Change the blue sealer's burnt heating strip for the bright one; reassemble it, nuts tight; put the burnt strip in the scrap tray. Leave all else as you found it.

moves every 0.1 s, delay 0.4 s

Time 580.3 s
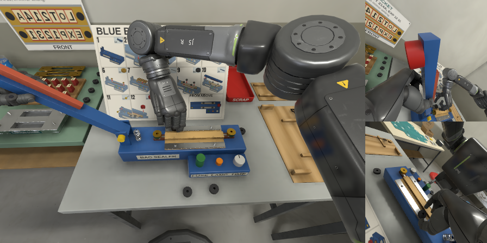C550 R497589322499600500556500417018t515524625i515570625m506543574r490540566l479539560e547531308 L428551311598517506506500400016t515475624i515434626m506455562r490457555l478459551e367550208 E496540

R500498499501437500500e512461486
R501498499501438500500e520462486
R502499499500439499500
R502499499499438500500
R501499499500439500500
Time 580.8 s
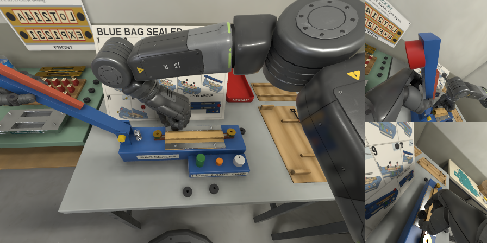C550 R496589323500600500596500527018t515524625i515570625m506543574r490540566l479539560e547519303 L428551311598517506506500400016t515475624i515434626m506455562r490457555l478459551e367551208 E496540

R501499499500438500500
R501499498500438500500
R501499498500439501500
R501498499500445501500
R501499500500452501500
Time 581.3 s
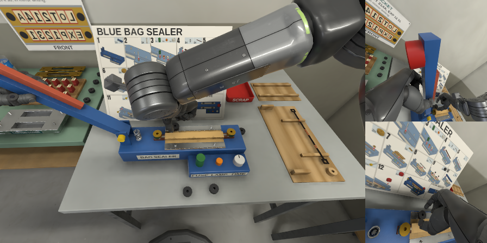C550 R496589323500600500519500598018t515524625i515570625m506543574r490540566l479539560e570514301 L428551311598517506506500400016t515475624i515434626m506455562r490457555l478459551e366551208 E496540

R501499501500460501500
R501499501500477501500
R501499500500492501500e505500498
R501499499
R501499499500500500500
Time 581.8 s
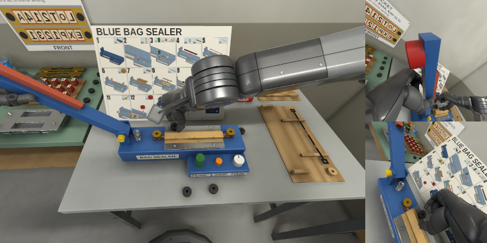C550 R496589322501600500429501570018t515524625i515570625m506543574r490540566l479539560e592523299 L428551311598517506506500400016t515475624i515434626m506455562r490457555l478459551e366551208 E496540

hold
hold
hold
hold
hold
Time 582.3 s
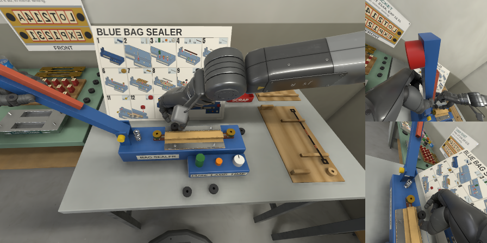C550 R496589323500600500420500559018t515524625i515570625m506543574r490540566l479539560e593524298 L428551311598517506506500400016t515475624i515434626m506455562r490457555l478459551e366551208 E496540

R501502499t500504500i500498500
R502504499t500506500i500492500
R502504499i500491500
R501500499500503500500t500505500i500496500
R501499499500518500500t500501500e492500504
